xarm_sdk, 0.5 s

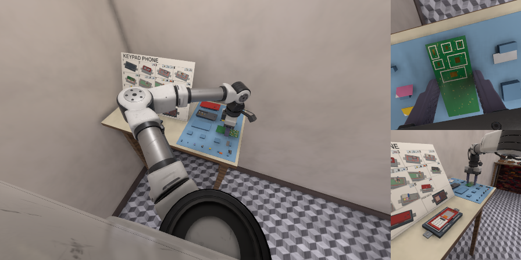R 702 -26 18, 0 0 -100, -100 10 0, 48. Camera 244 20 530, 62 17 -77, 27 -96 0
arm.set_servo_cartesian([701.7, -25.7, 17.8, -179.9, 0.1, -95.7])
arm.set_gripper_position(368)

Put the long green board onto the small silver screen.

arm.set_servo_cartesian([699.5, -10.2, 49.7, -179.9, 0.2, -95.7])
arm.set_gripper_position(349)
